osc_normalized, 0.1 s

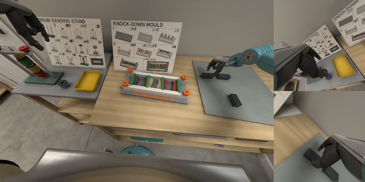R 631 -438 877, 0 0 -100, 100 2 0, 25, tips 15 19 124, 16 75 126, 6 43 74. L 466 363 1125, 1 0 -100, -97 -25 -1, 26, tips 15 -18 124, 15 -76 125, 6 -43 74. Base. Camera 163 5 1293, 57 4 -82, 7 -100 0

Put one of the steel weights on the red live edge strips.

[0.000, 0.001, -0.047, 0.000, 0.000, 0.000, 0.48, 0.000, 0.000, 0.000, 0.000, 0.000, 0.000, 0.000, 0.000, 0.000, 0.000, 0.000, 0.000, 0.000, 0.000, 0.000, 0.46, 0.000, 0.000, 0.000, 0.000, 0.000, 0.000, 0.000, 0.000, 0.000, 0.000, 0.000, 0.000]
